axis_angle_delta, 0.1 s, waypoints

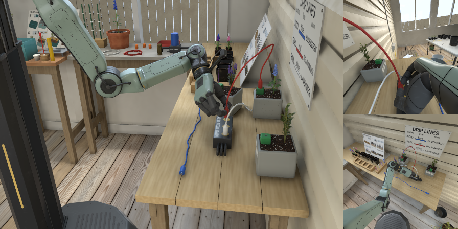R 650 -174 898, 54 -41 -73, -58 -82 2, 3, tips 22 40 129, 24 70 131, 8 54 76, -14 52 67. Base. Camera 384 -1158 1385, 7 90 -43, 99 -10 -5

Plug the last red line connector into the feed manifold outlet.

position: 0.0 0.0 -1.0; rotation: 0.68 0.02 0.73 0.2; gripper: 0.0; thumb: 0.1 0.6 -0.3; index: 0.1 -0.5 -0.3; middle: 0.0 0.0 0.0; ring: 0.0 0.0 0.0
base: 0.0 0.0 0.0
